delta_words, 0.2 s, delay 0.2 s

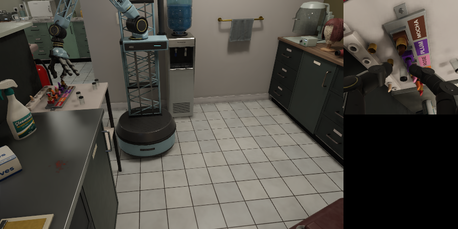R -756 515 1441, -6 92 -40, 96 -6 -27, 29, tips 0 -27 176, 30 124 157, 0 25 177, -30 120 161. Base. Camera 1486, -1 50 87, 100 2 0

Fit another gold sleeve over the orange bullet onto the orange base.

R left 8 up 4 near 15 tipaway 2 cw 17 close 13t500501500i500501499m500499501r500506495 B500500500
